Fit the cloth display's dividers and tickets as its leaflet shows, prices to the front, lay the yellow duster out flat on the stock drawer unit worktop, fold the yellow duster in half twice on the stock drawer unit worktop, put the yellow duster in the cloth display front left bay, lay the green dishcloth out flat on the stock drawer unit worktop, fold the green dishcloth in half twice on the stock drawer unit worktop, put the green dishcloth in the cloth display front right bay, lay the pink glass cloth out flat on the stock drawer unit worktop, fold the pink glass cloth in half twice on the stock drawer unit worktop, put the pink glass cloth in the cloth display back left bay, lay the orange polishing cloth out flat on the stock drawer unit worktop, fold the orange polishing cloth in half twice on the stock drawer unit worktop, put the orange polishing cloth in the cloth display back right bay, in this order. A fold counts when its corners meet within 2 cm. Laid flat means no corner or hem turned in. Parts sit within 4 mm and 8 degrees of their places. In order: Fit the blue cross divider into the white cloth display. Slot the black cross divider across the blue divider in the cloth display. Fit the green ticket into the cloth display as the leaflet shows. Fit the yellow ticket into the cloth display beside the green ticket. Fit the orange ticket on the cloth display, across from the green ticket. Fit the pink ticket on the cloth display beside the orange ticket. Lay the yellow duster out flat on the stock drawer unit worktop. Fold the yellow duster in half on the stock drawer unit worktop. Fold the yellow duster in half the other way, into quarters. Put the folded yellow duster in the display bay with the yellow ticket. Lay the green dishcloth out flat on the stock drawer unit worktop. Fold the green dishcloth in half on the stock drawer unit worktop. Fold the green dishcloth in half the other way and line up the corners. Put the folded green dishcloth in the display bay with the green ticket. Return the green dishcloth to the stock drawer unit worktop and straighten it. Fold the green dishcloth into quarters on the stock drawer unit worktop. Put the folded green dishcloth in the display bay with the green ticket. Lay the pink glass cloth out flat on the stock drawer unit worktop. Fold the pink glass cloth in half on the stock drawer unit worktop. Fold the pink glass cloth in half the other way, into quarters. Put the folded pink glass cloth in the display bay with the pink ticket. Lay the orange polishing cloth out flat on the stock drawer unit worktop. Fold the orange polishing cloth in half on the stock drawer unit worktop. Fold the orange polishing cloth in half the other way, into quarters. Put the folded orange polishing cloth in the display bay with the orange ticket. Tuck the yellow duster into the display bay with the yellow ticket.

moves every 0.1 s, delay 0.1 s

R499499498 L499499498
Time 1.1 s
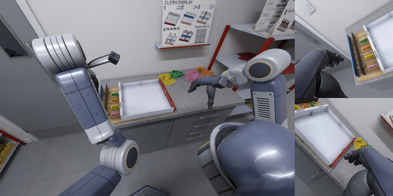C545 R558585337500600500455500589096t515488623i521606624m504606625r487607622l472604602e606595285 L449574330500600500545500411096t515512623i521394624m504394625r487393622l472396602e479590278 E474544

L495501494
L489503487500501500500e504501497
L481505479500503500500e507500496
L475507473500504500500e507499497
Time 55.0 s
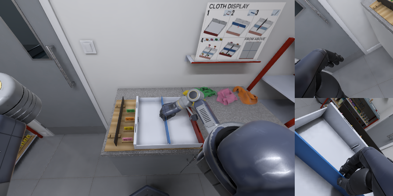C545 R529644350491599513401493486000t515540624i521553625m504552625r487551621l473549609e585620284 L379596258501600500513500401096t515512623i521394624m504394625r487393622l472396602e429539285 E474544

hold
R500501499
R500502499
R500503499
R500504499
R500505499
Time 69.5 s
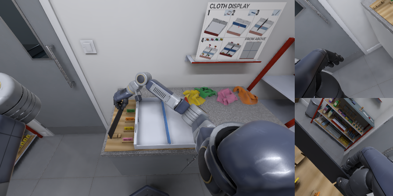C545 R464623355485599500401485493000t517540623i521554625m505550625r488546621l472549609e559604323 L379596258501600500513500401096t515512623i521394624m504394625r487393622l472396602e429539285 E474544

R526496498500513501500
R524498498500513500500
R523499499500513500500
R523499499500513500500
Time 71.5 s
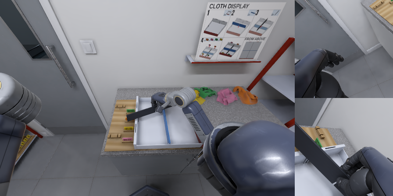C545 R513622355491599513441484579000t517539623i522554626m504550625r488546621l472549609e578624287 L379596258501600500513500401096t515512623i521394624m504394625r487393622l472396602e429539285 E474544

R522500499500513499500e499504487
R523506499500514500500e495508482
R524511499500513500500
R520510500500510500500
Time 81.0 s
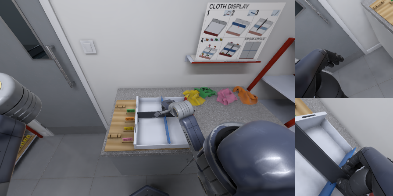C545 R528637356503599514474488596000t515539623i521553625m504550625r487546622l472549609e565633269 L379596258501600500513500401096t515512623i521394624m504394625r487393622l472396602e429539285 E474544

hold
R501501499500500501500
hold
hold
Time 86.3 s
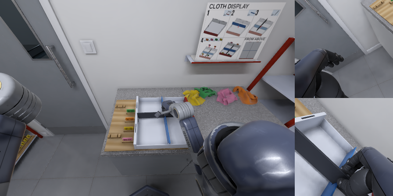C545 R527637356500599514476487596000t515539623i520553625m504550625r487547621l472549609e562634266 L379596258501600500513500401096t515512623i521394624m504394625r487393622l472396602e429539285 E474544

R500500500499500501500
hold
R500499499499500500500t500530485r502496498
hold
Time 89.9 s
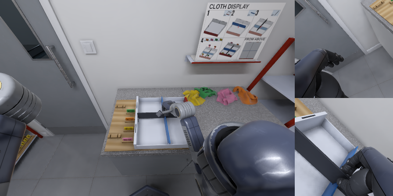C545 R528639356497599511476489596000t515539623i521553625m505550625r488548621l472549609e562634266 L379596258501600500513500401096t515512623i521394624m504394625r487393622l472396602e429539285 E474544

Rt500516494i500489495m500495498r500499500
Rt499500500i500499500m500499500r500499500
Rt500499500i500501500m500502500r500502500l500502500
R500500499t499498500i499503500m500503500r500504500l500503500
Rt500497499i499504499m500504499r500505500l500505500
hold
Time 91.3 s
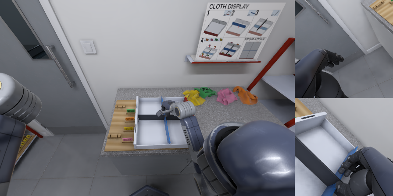C545 R528638356497599511476489596017t515531624i521563626m504563625r488564621l472565609e560635267 L379596258501600500513500401096t515512623i521394624m504394625r487393622l472396602e429539285 E474544

hold
R496495498500501500500
R490490497499503500500t500502500i500498499m500498500r499498500l501498500
R483489497497505499500t500505499i500495499m500499500
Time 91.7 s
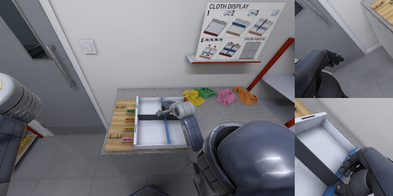C545 R526637356497599511477489597018t515531624i521563626m504563625r488564621l472565609e562634269 L379596258501600500513500401096t515512623i521394624m504394625r487393622l472396602e429539285 E474544

R478491498497506499500t500503500m500497500l500497500
R475494498497506499500t500503500i500496500m500496500r500496500l500496500
R474497498497507499500t500502500i500496500m500496500l500496500
R473500498496506500500t500503500i500496500m500495500r500496500l500496500
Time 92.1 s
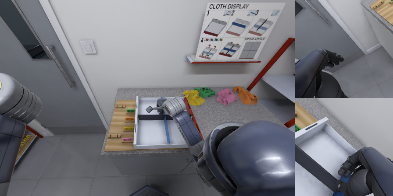C545 R516634355500600506485494599009t515535624i521557625m504559625r487560621l472561609e565631283 L379596258501600500513500401096t515512623i521394624m504394625r487393622l472396602e429539285 E474544

R474502498496505500500t500503500i500496500m500495500r500496500l500496500
R480503499497503500500i500496500m500495500r500496500l500496500
R487504499498502500500t500503500i500496500m500495500r500496500l500496500
R494502499t500503500r500496500l500496500
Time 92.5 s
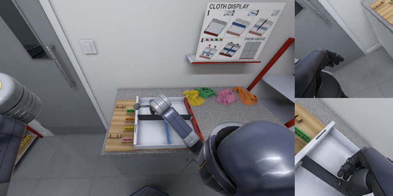C545 R507635355501600501492499600001t515537624i521553625m504554625r487556621l472557609e563628291 L379596258501600500513500401096t515512623i521394624m504394625r487393622l472396602e429539285 E474544

Rt500503500r500496500
Rt500504500
Rt500502500
Rt501512495i499492497m500496498
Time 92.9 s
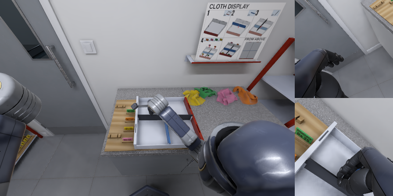C545 R506635355500600501493500600000t515540624i521552626m504551625r487551621l472553609e562628293 L379596258501600500513500401096t515512623i521394624m504394625r487393622l472396602e429539285 E474544

R500501499t503524489i498485494m500493497
R501502499t505534481i498479490m500490495
R501503499
R501503499
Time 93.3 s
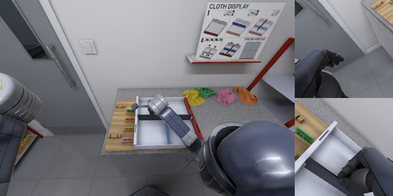C545 R506636355500600500493500600000t514547622i520552626m502547624r487551621l472553609e562629292 L379596258501600500513500401096t515512623i521394624m504394625r487393622l472396602e429539285 E474544

R500503499t506529483
R500503499e502500500
R501504499
R501505499
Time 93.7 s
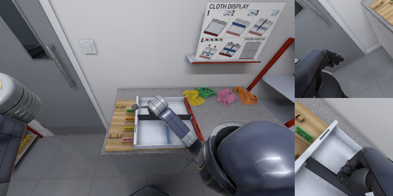C545 R506637355500600501493499600000t513547622i521551626m502547624r487551621l472553609e563629291 L379596258501600500513500401096t515512623i521394624m504394625r487393622l472396602e429539285 E474544

R500507499
R500504500
R500503499
R501503498
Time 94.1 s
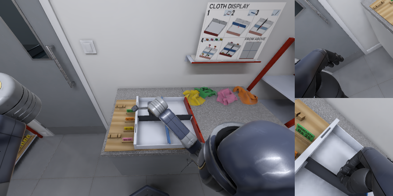C545 R506640355500600501493499600000t513548622i521551626m502547624r487551621l472553609e562629289 L379596258501600500513500401096t515512623i521394624m504394625r487393622l472396602e429539285 E474544

R501504498
R500506499
R501500500500500500500
R501500499
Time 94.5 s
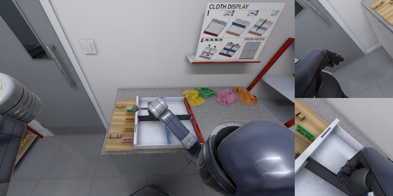C545 R506640355500600501493499600000t513548622i521552626m502547624r487551621l472553609e562630289 L379596258501600500513500401096t515512623i521394624m504394625r487393622l472396602e429539286 E474544

hold
hold
hold
hold
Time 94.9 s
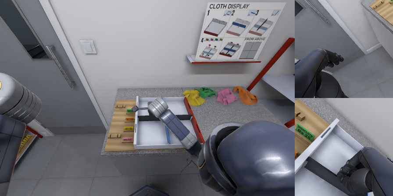C545 R506640355500600501493499600000t513548622i521551626m502547624r487551621l472553609e562630289 L379596258501600500513500401096t515512623i521394624m504394625r487393622l472396602e429539285 E474544

R500500499t506528484
hold
Rt506527485i498479490m502494497
Rt506525486i498480491
Rt505523487i498482491m502495497
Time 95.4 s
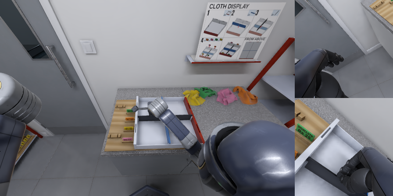C545 R506640355500600501493499600000t514548622i522551626m503547624r487551621l472553609e562630289 L379596258501600500513500401096t515512623i521394624m504394625r487393622l472396602e429539285 E474544

Rt503513495i498488495m502498499
Rt505525486i497482491m502494496
Rt504520490i497484493m501495497
Rt504522489
Rt505529483i495479490m501490495r500498500l500499500
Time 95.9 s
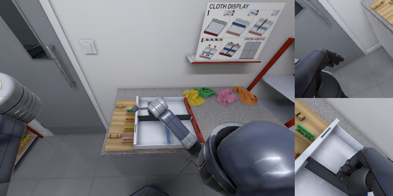C545 R506640355500600501493499600000t516551621i526550625m504548624r487551621l472553609e562630289 L379596258501600500513500401096t515512623i521394624m504394625r487393622l472396602e429539285 E474544

Rt503517490i493488494m501495497r501500500
Rt503509495i495491495m501498499l500501500
Rt504507496m501499499r500501500l500501500
Rt504514491i497486492m500497498
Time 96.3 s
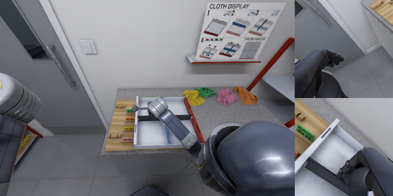C545 R506640355500600501493499600000t515558618i522547624m504545622r488551621l472553609e562630289 L379596258501600500513500401096t515512623i521394624m504394625r487393622l472396602e429539285 E474544

Rt505517489i496485492m500496498
R499494501499500500500t504512493i497489495m500499499r500501500l500501500
R496484503t503499501i499497499m501503501r500502500
R486482507500499500500t502477507i500511502m500512503r499511501l500509500
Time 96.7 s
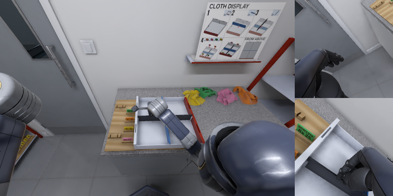C545 R505639355500600500493500600000t513559617i522545623m503544622r487551621l472553609e562629290 L379596258501600500513500401096t515512623i521394624m504394625r487393622l472396602e429539285 E474544

R475485512501499500500t501475507i500518503m500513504r500509501l500509501
R467488515502499500500t501474507i500512502m499514504r500508500l500507500
R464491516t501473508i500513503m499512504l500504500
R464496516502499501500t501471508i500515502m499517504r500505500l500505500
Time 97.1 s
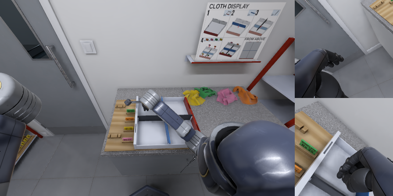C545 R493632361501600502491499600000t514557616i522549623m504547621r487561622l472562609e555621308 L379596258501600500513500401096t515512623i521394624m504394625r487393622l472396602e429539285 E474544

R464501515t501474509i500514503e481485522
R465505515501499501500t501470509i501517504m500514505r500504500l500505500e480486519
R466508515502499501500t501472510i501518505m500517506r500503500e479489515
R472508512502499500500t501467509i500519504m500516505r500504500l500505500
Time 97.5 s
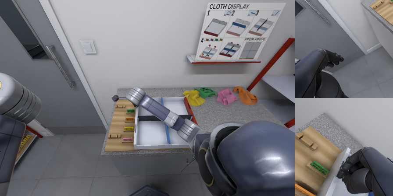C545 R477633368500600503490497599000t514557615i522549621m504550620r487566622l472568609e546615316 L379596258501600500513500401096t515512623i521394624m504394625r487393622l472396602e429539285 E474544

R479506509t500459509i501523504m499527505r500511500l501512500
R489503505t500457510i500535505m499533506r500519500l500518500
R497500501t499454511i501539506m499534504r501517500l500517499
Rt501473501i499522500m501517500r500514500l501510499
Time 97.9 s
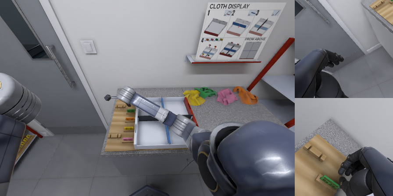C545 R470636371500600504489496599027t514529623i522569625m503574625r487578622l472580610e542613318 L379596258501600500513500401096t515512623i521394624m504394625r487393622l472396602e429539285 E474544

Rt501485500
Rm501502500l500502500
Rl500502499
hold
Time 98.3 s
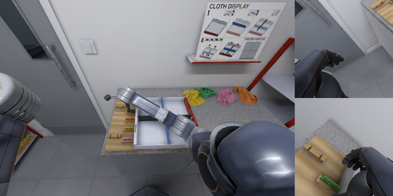C545 R469635372500600504489496599073t515503625i521591625m504591625r487591622l473591609e542613318 L379596258501600500513500401096t515512623i521394624m504394625r487393622l472396602e429539285 E474544

Rt500498500i500503501m500501500r500497499
Rt500493500i501508501m501506500r501477494l500491502
Rt500488499i502511500m502511500r501458477l504464495
Rt500488499i502510499m502513500r502456455l506450472
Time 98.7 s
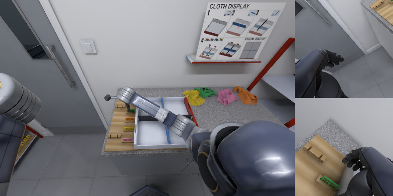C545 R469636371500600504489496599083t515498625i522598626m504594625r488576618l474582611e542613318 L379596258501600500513500401096t515512623i521394624m504394625r487393622l472396602e429539285 E474544

Rm501510500r502474454l504464452
Ri501503499r502491473l501488458
Rt500499500i500502499r501499492l500501481
Rr500500498l500502494
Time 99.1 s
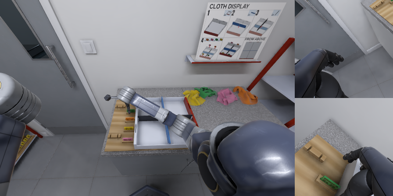C545 R469636371500600504489496599096t515489623i524605625m506606626r490540570l478538564e542613318 L379596258501600500513500401096t515512623i521394624m504394625r487393622l472396602e429539285 E474544

Rr500501496l500501497
R501500499t500506502i500492501m500494500
R501503499501501501500t500507501i500491501m500490499
R500506500502502501500t500511501i500487501m500489500
